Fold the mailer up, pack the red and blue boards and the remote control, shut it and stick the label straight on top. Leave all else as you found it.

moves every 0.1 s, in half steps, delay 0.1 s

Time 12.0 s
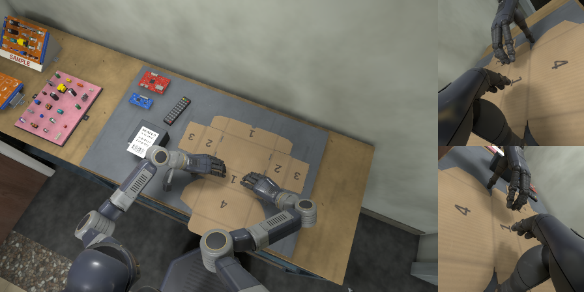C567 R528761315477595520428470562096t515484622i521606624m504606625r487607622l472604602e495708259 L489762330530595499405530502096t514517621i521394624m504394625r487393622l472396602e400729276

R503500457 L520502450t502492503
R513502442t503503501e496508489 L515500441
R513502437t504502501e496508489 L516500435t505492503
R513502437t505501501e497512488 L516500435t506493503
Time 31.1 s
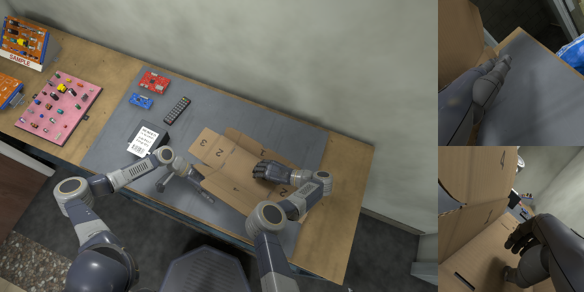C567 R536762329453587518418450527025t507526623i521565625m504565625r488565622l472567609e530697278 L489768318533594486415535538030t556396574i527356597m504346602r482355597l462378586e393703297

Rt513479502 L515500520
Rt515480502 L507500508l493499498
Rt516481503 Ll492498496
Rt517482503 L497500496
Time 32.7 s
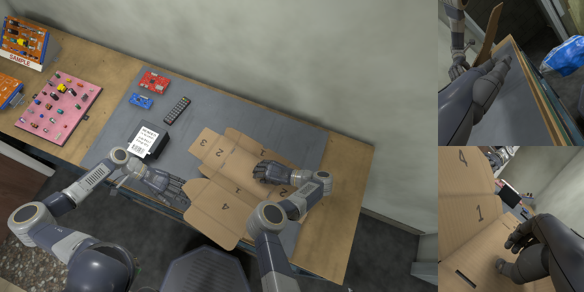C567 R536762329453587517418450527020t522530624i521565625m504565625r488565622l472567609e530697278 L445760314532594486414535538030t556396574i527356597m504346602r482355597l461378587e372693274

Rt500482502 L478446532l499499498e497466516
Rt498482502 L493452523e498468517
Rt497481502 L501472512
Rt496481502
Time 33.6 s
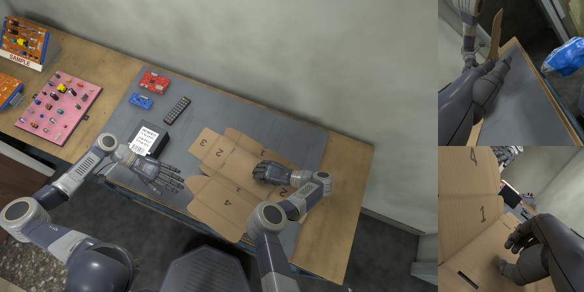C567 R536762328453587516418450527020t519530624i521565625m504565625r488565622l472567609e530697278 L442750319532594486414535538030t557397575i526357597m504347602r482356598l460377585e371687277

Rt491481502 Lt509568541i490528522m500597501r505582513l508550519
Rt491481502 Lt471588543i492527518m502591467r507597474l517579495
Rt490481502 Lt441582527i495521511m504552450r506568452l516567466
Lr503525459l517532458
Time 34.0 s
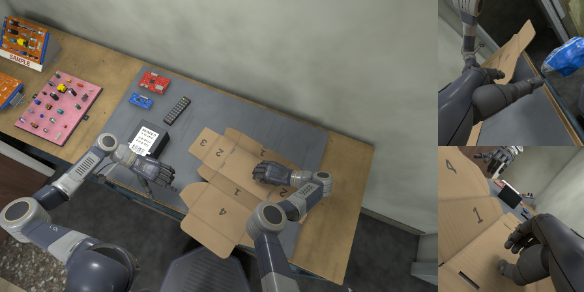C567 R536762328453587516418450528020t518531624i521565625m504565625r488565622l472567609e530697278 L442750319532594486414535538041t559474621i516386620m505450597r488451598l464448596e371687277

Rt489480502 Lt471526498l508505478
Lr500501493l501500493
Rt488480502 Lt495503499r500499495l500500497
Re499526488
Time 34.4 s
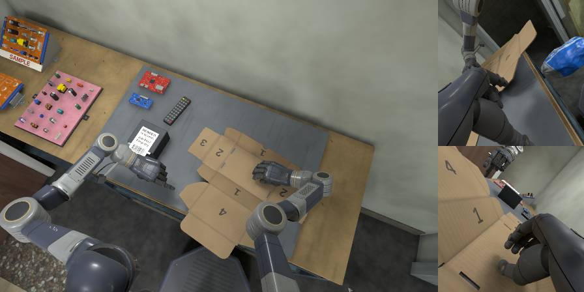C567 R536762328453587516418450528019t518531624i521565625m504565625r488565622l472567609e530697278 L442750319532594486414535538072t517512623i515394624m507456575r490461569l479461562e371687277

Rt488480501e494546479 Lt498500500l500500498
Rt487479501e496554476
Re499552475
Rt486479501e502550472
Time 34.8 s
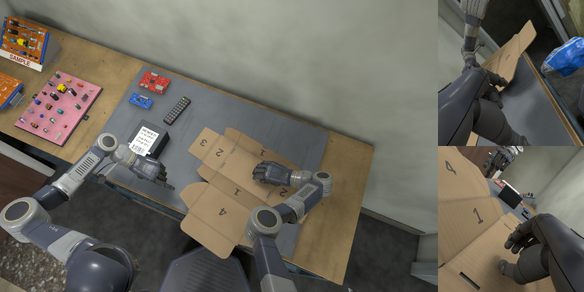C567 R536762328453587516418450528019t517531624i521565625m504565625r488565622l472567609e528706274 L442750319532594486414535538072t515512623i515394624m507456575r490460566l479461560e371687277

Re505550471
Re509548471
Rt486479500e513546469
Re518544468
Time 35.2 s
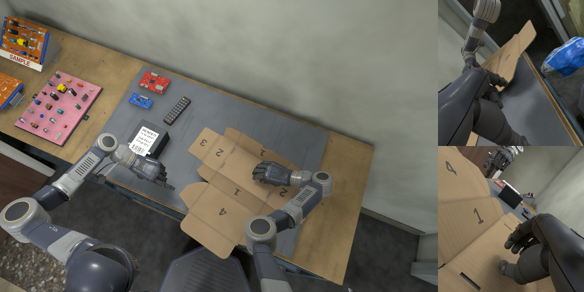C567 R536762327453587516418450528019t516531624i521565625m504565625r488565622l472567609e529715268 L442750319532594486414535538072t515512623i515394624m507456575r490460566l479461560e371687277

Re519540469
Rt486479500e521538470
R501518503e524536469
Rt487478501e526532470
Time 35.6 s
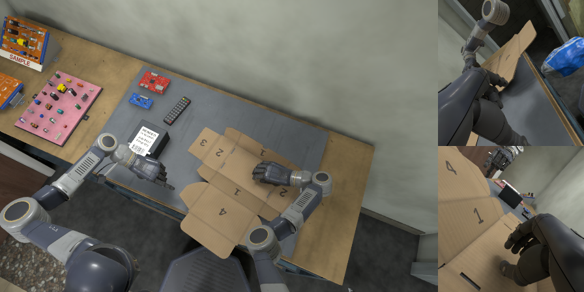C567 R536762328453587516418450528019t514531623i521565625m504565625r488565622l472567609e533723262 L442750319532594486414535538072t515512623i515394624m507456575r490460566l479461560e371687277

Re527528471
Rt490478501e529526472
Rt493478501e531524473
Rt495479502e533522474
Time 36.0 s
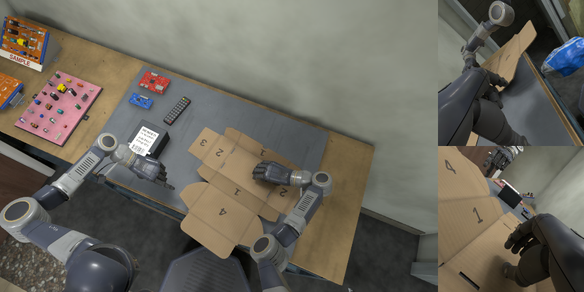C567 R536762328453587516418450527020t510530623i521565625m504565625r488565622l472567609e538728257 L442750319532594486414535538072t515512623i515394624m507456575r490460566l479461560e371687277

Rt496479502e533518474
Rt497479502e535516475
Rt497479502e530512479
Rt498479502
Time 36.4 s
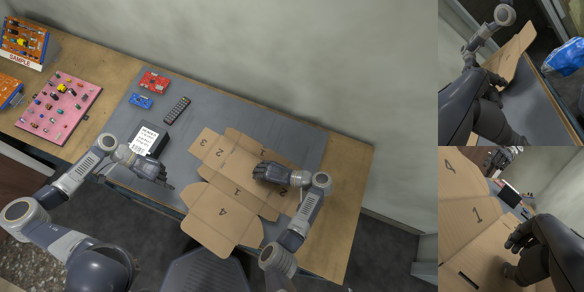C567 R536762328453587517418450527020t511530623i521565625m504565625r488565622l472567609e545731252 L442750319532594486414535538072t515512623i515394624m507456575r490460566l479461560e371687277

Rt499479502
Rt499479502
Rt500479502
Rt500479502
R498508495t501479502 L511488505
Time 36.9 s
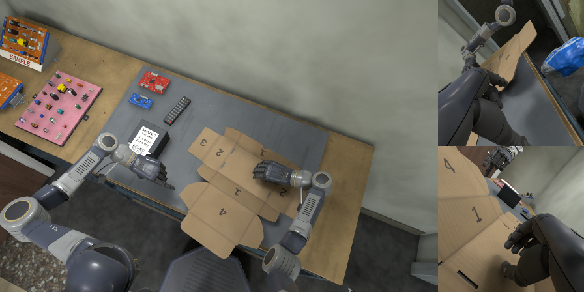C567 R536762329453587517418450527020t512530623i521565625m504565625r488565622l472567609e546731251 L442750319532594486414535538072t515512623i515394624m507456575r490460566l479461560e371687277

R496486494t501479503 L526466519498498499500
R503460495497502501500t502480502 L543448534499494497500
R511438492499508502500t503487501 L553440546500492496500
R521420488502516501500t502508500 L563448553500488496500
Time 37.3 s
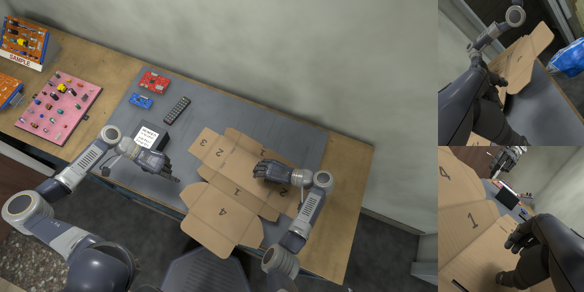C567 R537755328453587517419450530040t514510626i521565625m504565625r488565622l472567609e544732251 L451741327534593486414537534072t515512623i515394624m507456575r490460566l479461560e374685283

R532410484500524500500t501517499 L568468562499484497500
R536414486500528500500t500517498 L570484567499480497500
R531428486500526500500 L572496571501478498500
R522450491499516502500 L572500572501478498500
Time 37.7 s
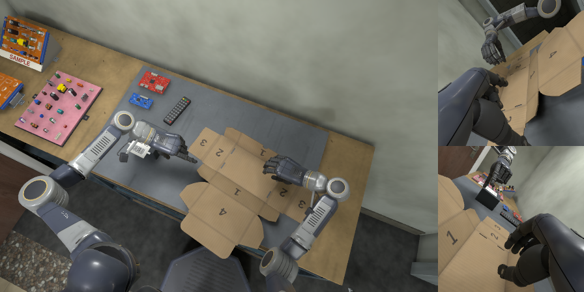C567 R544736326458587526426450545023t515527624i521565625m504565625r488565622l472567609e543734249 L466736342537592490410538522072t515512623i515394624m507456575r490460566l479461560e382687294

R511478496499506502500 L572502572501478498500
R504496497t500501500 L572502572503478499500
L572502572503476499500
L572502572501476498500
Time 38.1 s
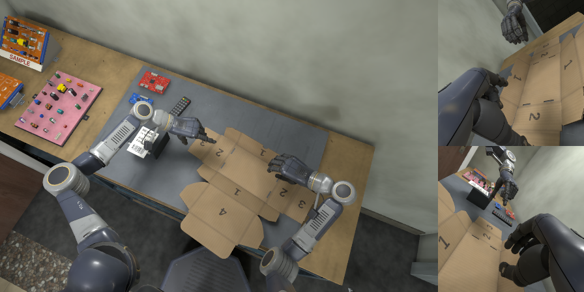C567 R545734325458587527428450548022t515528624i521565625m504565625r488565622l472567609e544733249 L480736357539592496408539509072t515512623i515394624m507456575r490460566l479461560e391689302

L572502571501478498500
L572504571503478499500e572502539
L570508572503478499500e576498537
L563526566503480499500e583510531
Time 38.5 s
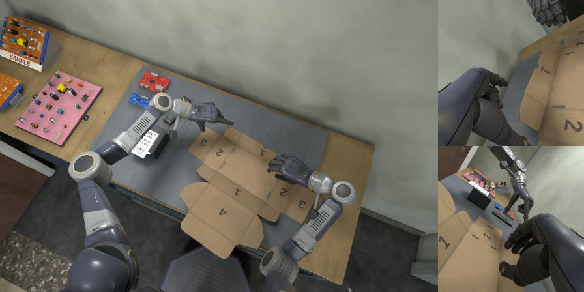C567 R545734325458587527428450548021t515529624i521565625m504565625r488565622l472567609e544733249 L498737375540591503409540492072t515512623i515394624m507456575r490460566l479461560e410691313

L553552555503482499500e583526520
L540568542503486499500e581538508
L526568528502490501500e573542500
L514552513502494501500e555530498
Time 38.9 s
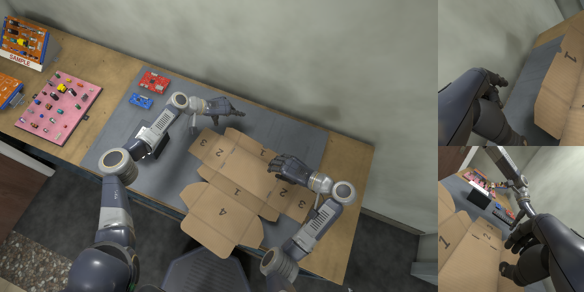C567 R546734325458587527428450548021t515529624i521565625m504565625r488565622l472567609e544733249 L508750386540591507410541482072t515512623i515394624m507456575r490460566l479461560e427697315

R499498497 L504524502
hold
hold
hold
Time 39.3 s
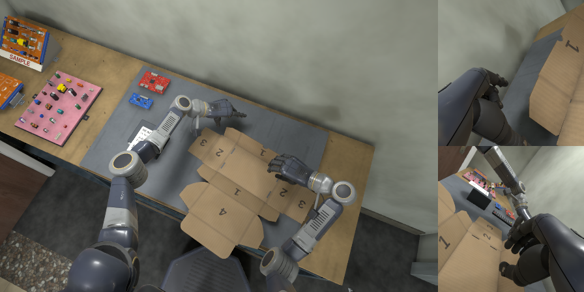C567 R545734325458587527428450548021t515529624i521565625m504565625r488565622l472567609e544733249 L508753387540591508411541482072t515512623i515394624m507456575r490460566l479461560e429699315

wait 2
L498498495
hold
L498498495
hold
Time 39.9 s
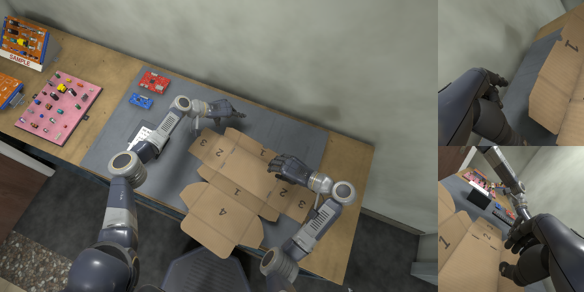C567 R545734325458587527428450548021t515529624i521565625m504565625r488565622l472567609e544733249 L508754386540591508411541482072t515512623i515394624m507456575r490460566l479461560e428699315

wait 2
R501498498
R502494501503500499500
R502486505505502498500e511500501
R502480510506502496500e518500500
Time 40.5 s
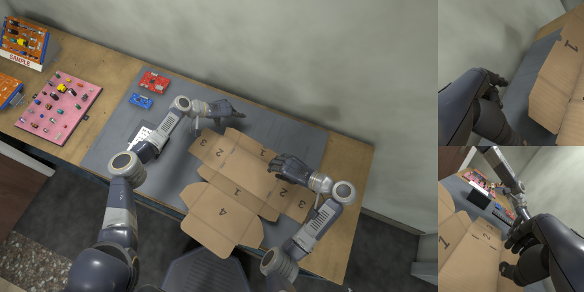C567 R546733326458586528428450547021t515529624i521565625m504565625r488565622l472567609e545733249 L508754386540591508411541482072t515512623i515394624m507456575r490460566l479461560e428699315

R503476512509502495500e522496500
R504472515511502496500e527494500
R504468515511502496500e531494500
R503466517511502496500e537492498 L500498496
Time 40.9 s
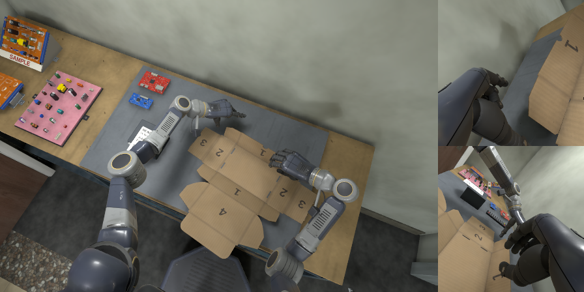C567 R547728330462586534427449545021t515529624i521565625m504565625r488565622l472567609e550733248 L508754386540591508411541482072t515512623i515394624m507456575r490460566l479461560e428699315

R501466516511502496500e540492495
R500468513511502496500e544492492
R497472512509500495500e547490490
R494478508508500497500e548488488
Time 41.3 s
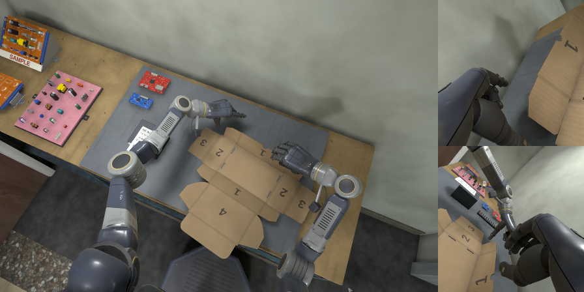C567 R547721334465584541426448542021t515529624i521565625m504565625r488565622l472567609e557731247 L508754386540591508411541482072t515512623i515394624m507456575r490460566l479461560e428699314

R493484505505502498500e548488483
R492490503e550488480
R492498498e549486477
R492508494499500502500e546486473
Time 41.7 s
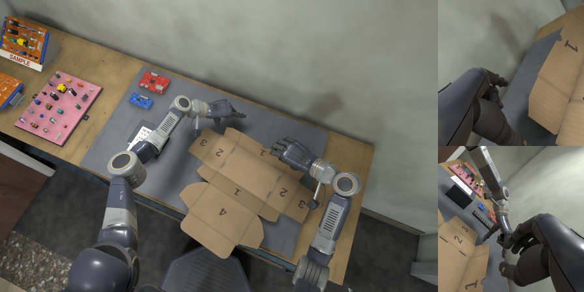C567 R545718336467583544425449541021t515529624i521565625m504565625r488565622l472567609e570728242 L508754386540591508411541482072t515512623i515394624m507456575r490460566l479461560e428699314

R492516489496500503500e544486473
R493522488494502504500e543486472
R495526487491504505500e539486470
R497530483490504506500e535486470
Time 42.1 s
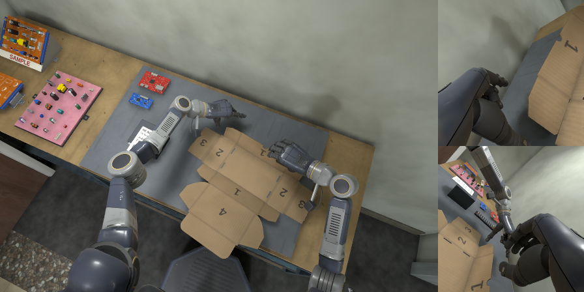C567 R544722334466584541426449544021t515529624i521565625m504565625r488565622l472567609e580726234 L508754386540591508411541482072t515512623i515394624m507456575r490460566l479461560e428699314

R498532481490504506500e531486473
R498532481490504506500e527488476
R500530482491504505500e521488479
R501526485491504505500e518490482
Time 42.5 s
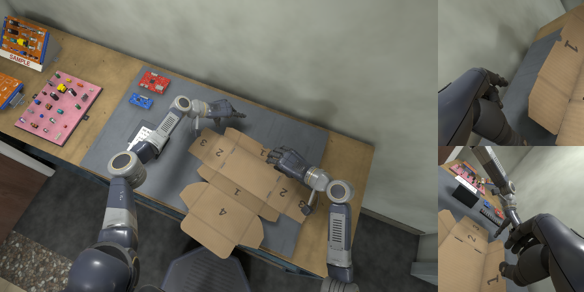C567 R543729330463586536430449550021t515529624i521565625m504565625r488565622l472567609e586723228 L508753386540591508411541482072t515512623i515394624m507456575r490460566l479461560e428699315

R500522487492504503500e515490487
R502516487494502504500e511494492
R500508491496502503500e506496496
R500504496
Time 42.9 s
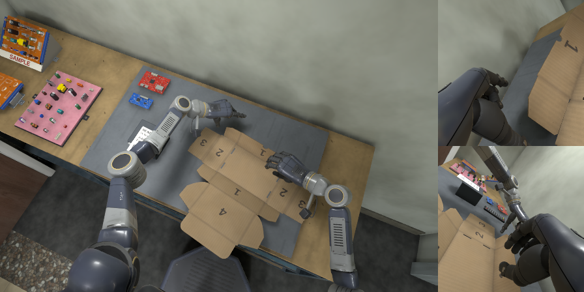C567 R544734328461586532433450555021t515529624i521565625m504565625r488565622l472567609e588722225 L508753386540591508411541482072t515512623i515394624m507456575r490460566l479461560e428699315

hold
hold
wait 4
R497498496
hold
